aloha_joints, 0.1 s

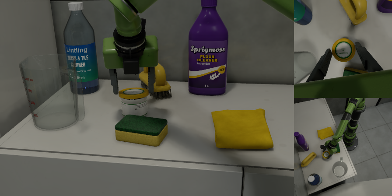R joints -44 61 55 -34 48 -149, 510 412 64, 46 11 -88, 24 -97 0, 70. Camera -235 214 348, 91 20 -37, 20 -98 -4
[-0.765, 1.065, 0.961, -0.588, 0.833, -2.603, 0.67]

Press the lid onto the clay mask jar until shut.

[-0.782, 1.035, 1.076, -0.702, 0.702, -2.406, 0.59]
